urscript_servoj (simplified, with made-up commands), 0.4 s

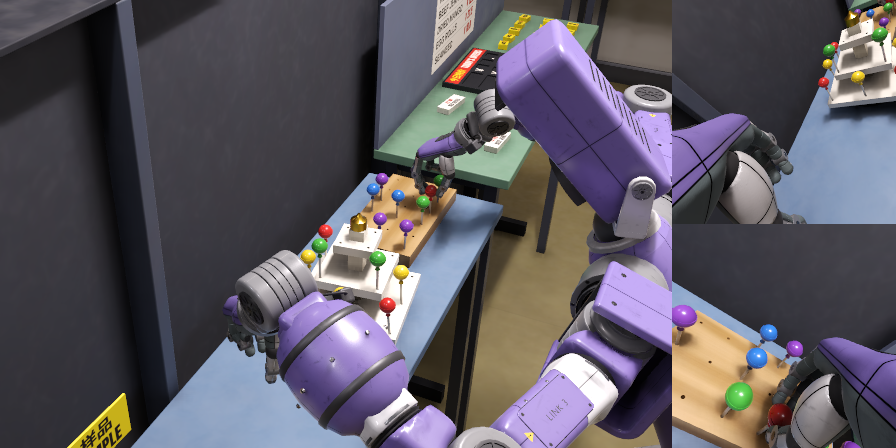R joints 134 83 -97 118 66 -64 46, 512 -353 87, 0 0 -100, 100 -9 0, 19, tips 15 31 124, 24 65 125, 6 65 125, -10 40 62. L joints 142 81 -83 98 109 -79 -20, 489 360 216, 0 0 -100, -77 64 0, 42, tips 15 -18 124, 24 -75 126, 6 -75 126, -10 -41 66. Torso joints 301. Camera 50 1063 980, 36 -75 -55, -90 -44 2
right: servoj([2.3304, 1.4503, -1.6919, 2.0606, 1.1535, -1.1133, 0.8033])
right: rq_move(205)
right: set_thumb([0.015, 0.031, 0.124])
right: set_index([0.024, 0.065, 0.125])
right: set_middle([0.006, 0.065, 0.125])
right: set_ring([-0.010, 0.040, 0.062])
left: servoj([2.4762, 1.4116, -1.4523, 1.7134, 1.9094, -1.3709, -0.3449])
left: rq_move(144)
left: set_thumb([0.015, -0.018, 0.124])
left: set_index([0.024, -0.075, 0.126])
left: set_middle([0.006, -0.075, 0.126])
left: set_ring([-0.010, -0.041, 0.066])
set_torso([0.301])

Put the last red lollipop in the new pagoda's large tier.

right: servoj([2.3681, 1.4412, -1.6427, 2.0601, 1.2045, -1.1887, 0.7893])
right: rq_move(244)
right: set_thumb([0.016, 0.039, 0.122])
right: set_index([0.023, 0.060, 0.124])
right: set_middle([0.006, 0.061, 0.124])
right: set_ring([-0.010, 0.041, 0.057])
left: rq_move(143)
left: set_index([0.024, -0.076, 0.126])
left: set_ring([-0.010, -0.041, 0.065])
